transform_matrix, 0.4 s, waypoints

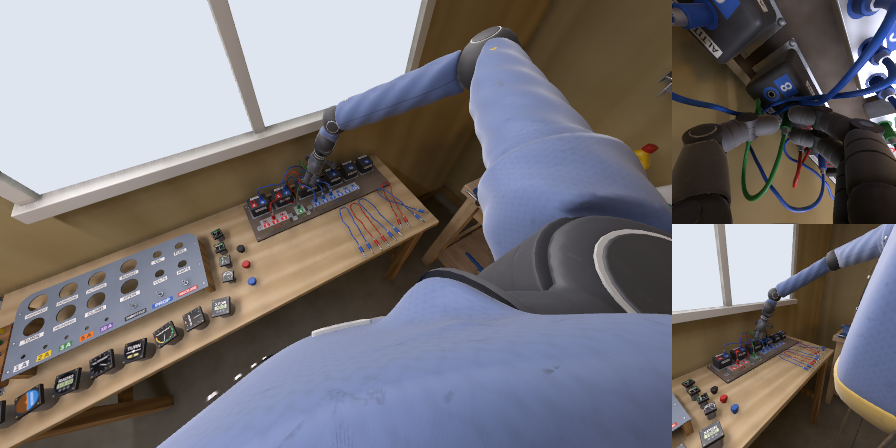R 877 -224 92, 32 23 -92, -83 53 -15, 10, tips 0 -17 159, 15 14 159, -15 18 160. Base. Head -24 57. Camera 124 -35 865, 50 -22 -84, -40 -92 0
matrix: -0.454 -0.831 0.320 0.877 -0.812 0.534 0.235 -0.224 -0.366 -0.153 -0.918 0.092; gripper: 0.010; thumb: 0.000 -0.017 0.159; index: 0.015 0.014 0.159; middle: -0.015 0.018 0.160
base: 0.000 0.000 0.000
head: -0.411 0.988

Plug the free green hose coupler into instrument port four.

matrix: -0.470 -0.829 0.303 0.818 -0.817 0.539 0.207 -0.254 -0.334 -0.150 -0.930 0.152; gripper: 0.020; thumb: 0.000 -0.020 0.159; index: 0.015 0.025 0.162; middle: -0.015 0.019 0.160
head: -0.409 0.987
